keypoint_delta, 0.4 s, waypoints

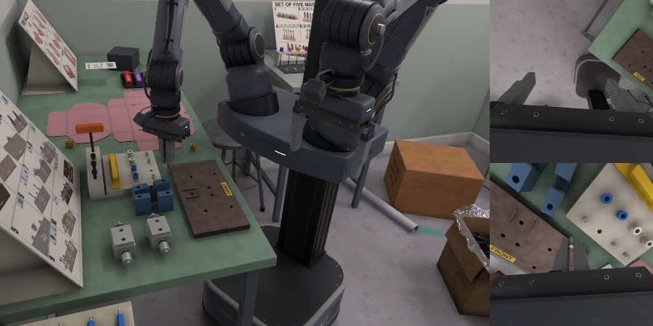R -161 556 905, 0 100 0, -90 0 43, 6. L 163 346 603, 0 100 0, -75 0 66, 110. Base. Camera 633, 4 52 85, 100 -7 0

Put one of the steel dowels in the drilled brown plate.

R593509452494500503506500498 L500500500501500499501501499 B500500500
